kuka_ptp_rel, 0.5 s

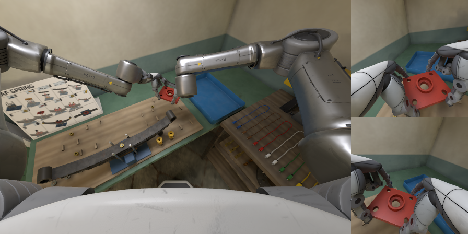R joints 86 40 -86 109 -136 78 -50, 606 -4 218, 18 34 -92, 90 -44 1, 59, tips 10 0 134, 17 101 135, 7 49 68, -11 47 60. L joints 92 57 -116 113 24 -21 115, 635 72 222, -11 -37 -92, -95 31 -1, 58, tips 10 -1 134, 17 -102 136, 7 -48 68, -11 -47 60. Torso joints 804. Base. Head 0 55. Camera 131 1 691, 57 0 -82, 0 -100 0

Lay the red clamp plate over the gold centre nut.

R: PTP_REL {A1 1.80, A2 5.66, A3 0.49, A4 5.13, A5 2.95, A6 -4.78, A7 -6.57}
R: GRIP(43.5)
L: PTP_REL {A1 0.16, A2 2.19, A3 3.17, A4 9.34, A5 -0.81, A6 -12.73, A7 7.51}
L: GRIP(42.1)
